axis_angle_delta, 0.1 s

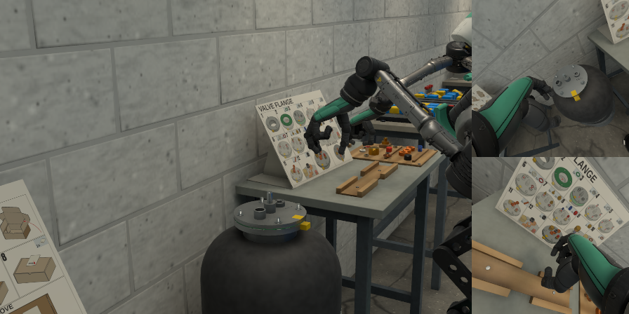R 481 -116 108, -1 0 -100, 100 -4 -1, 15, tips 17 26 107, 17 68 108, 6 44 74, -10 40 66, -22 39 60. L 340 399 231, -1 -1 -100, -99 -17 1, 44, tips 15 -17 125, 24 -76 125, 6 -77 125, -10 -40 66, -22 -39 60. Base. Camera -246 1607 567, 57 -78 -26, -82 -58 -3

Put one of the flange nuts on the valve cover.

right position: -0.1 0.0 0.1; rotation: -0.14 -0.99 -0.01 0.1; gripper: 1.5; index: 0.0 0.0 0.0; middle: 0.0 0.0 0.0; ring: 0.0 0.0 -0.1; little: 0.0 0.0 0.0
left position: -0.1 0.0 0.1; rotation: 0.05 -1.00 0.01 0.1; gripper: 4.4; thumb: 0.0 0.0 0.0; ring: 0.0 0.0 0.0; little: 0.0 0.0 -0.1
base: -0.5 -5.2 -2.2
